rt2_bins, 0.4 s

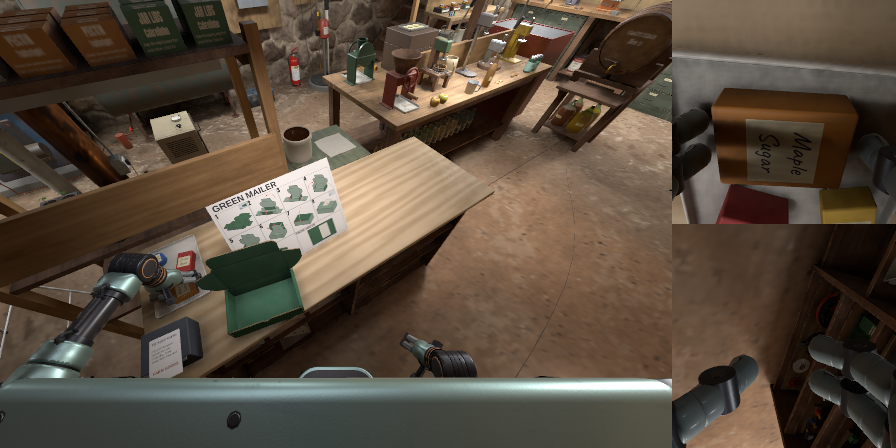R 235 -247 814, 29 3 -96, 60 77 21, 30, tips 0 -24 146, 12 23 147, -12 23 147. L 399 512 887, 13 9 -99, -57 82 0, 88, tips 0 53 145, 12 -52 147, -12 -52 146. Base. Head 0 53. Camera 125 1 1619, 60 0 -80, 0 -100 0

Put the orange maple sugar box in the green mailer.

0 128 128 128 128 128 128 194 128 128 128 128 128 128 128 128 128 128 128 128 128 128 128 126 128 118 128 128 138 128 128 139 128 128 128 128 128 128
